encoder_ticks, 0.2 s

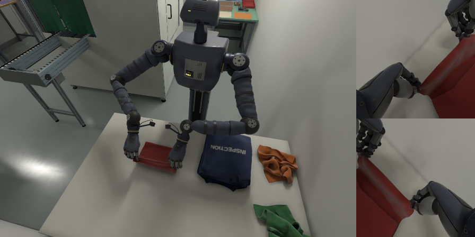R joints 53 47 -72 100 28 -45 45, 609 -165 918, 24 3 -97, 90 37 23, 0, tips 16 44 124, 22 55 127, 4 44 122, -13 47 121, -28 49 110. L joints 58 27 -83 102 11 -74 75, 579 43 917, 24 3 -97, -97 11 -24, 0, tips 15 -39 125, 21 -52 126, 4 -53 126, -12 -47 122, -28 -49 109. Torso joints 758. Base. Camera 955 220 1767, -61 -24 -75, -36 93 -1
2654,2578,1229,3191,2371,1534,2555,0,16,44,124,22,55,127,4,44,122,-13,47,121,-28,49,110,2713,2354,1104,3209,2178,1205,2899,0,15,-39,125,21,-52,126,4,-53,126,-12,-47,122,-28,-49,109,758,0,0,2048

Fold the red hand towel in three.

2654,2579,1229,3192,2372,1534,2554,0,20,77,106,19,33,116,5,41,120,-13,48,122,-28,49,110,2713,2354,1104,3209,2180,1204,2898,0,19,-75,106,18,-29,115,5,-42,120,-12,-47,122,-28,-49,109,757,0,0,2048
